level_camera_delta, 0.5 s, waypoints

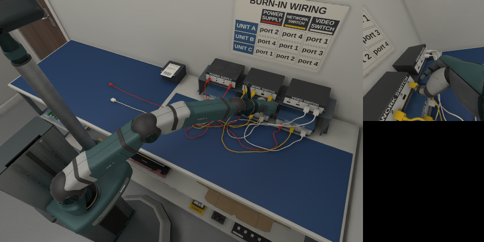R 316 774 696, 33 50 80, 88 15 -46, 11, tips 15 28 124, 15 65 125, 6 44 74. Base. Camera 1819, -8 78 62, 100 10 0

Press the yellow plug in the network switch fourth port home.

R508531514504502506501t500500500i499499500m500500500 B500500500
